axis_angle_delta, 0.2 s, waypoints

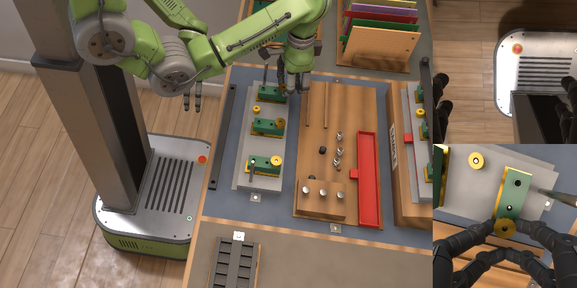R 416 -16 892, 0 0 -100, -31 95 0, 19, tips 18 -17 146, 18 18 146, -18 5 142, -18 -6 142. L 126 180 602, 0 0 -100, 0 -100 0, 126, tips 18 74 147, 18 -74 147, -18 -74 147, -18 74 147. Base. Camera 357 -750 1692, -10 55 -83, 99 17 -1

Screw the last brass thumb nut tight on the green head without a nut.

right position: 0.0 -0.9 0.1; rotation: 0.00 0.00 -1.00 30.5; gripper: 0.4; thumb: 0.0 1.7 -0.7; index: 0.0 -2.4 -1.0; middle: 0.0 -1.2 -0.5; ring: 0.0 1.2 -0.5
left position: 0.0 0.0 0.0
base: 0.0 0.0 0.0
